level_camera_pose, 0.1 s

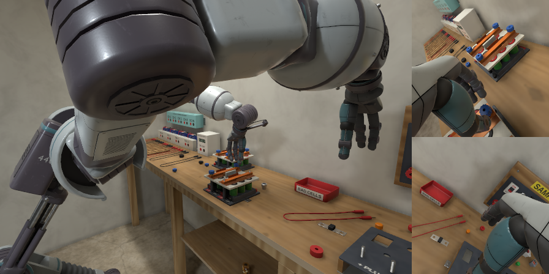R 376 152 551, 0 100 0, 78 0 62, 119, tips 21 -14 152, 30 130 154, 6 130 155. L 140 331 1039, 0 100 0, 33 0 -94, 36, tips 21 -30 153, 33 -86 154, 9 -86 154. Base. Camera 464, -1 20 98, 100 3 0
R594538388500600500578500562119t500500500i500500500m500500500 L535583510500600500533500406036t500500500i500500500m500500500 B500500500

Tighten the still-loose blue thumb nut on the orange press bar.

Li500501501
